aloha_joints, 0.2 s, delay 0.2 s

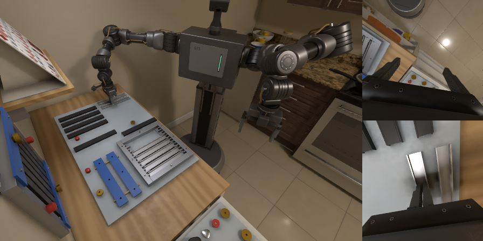R joints 103 79 -124 105 -69 -3 -40, 377 -554 880, 0 0 -100, -42 -91 0, 5. L joints 133 38 -131 102 -72 30 147, 517 345 1119, 0 0 -100, 0 100 0, 110. Torso joints 757. Base. Camera 1106 262 1621, -69 -28 -66, -41 91 4
[2.323, 0.663, -2.281, 1.780, -1.260, 0.517, 2.560, 1.00, 1.804, 1.371, -2.161, 1.837, -1.213, -0.049, -0.694, 0.04, 0.757, 0.000, 0.000, 0.000]

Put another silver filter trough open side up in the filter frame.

[2.324, 0.665, -2.281, 1.782, -1.260, 0.517, 2.560, 1.00, 1.836, 1.381, -2.140, 1.857, -1.264, -0.039, -0.681, 0.08, 0.757, 0.000, 0.000, 0.000]
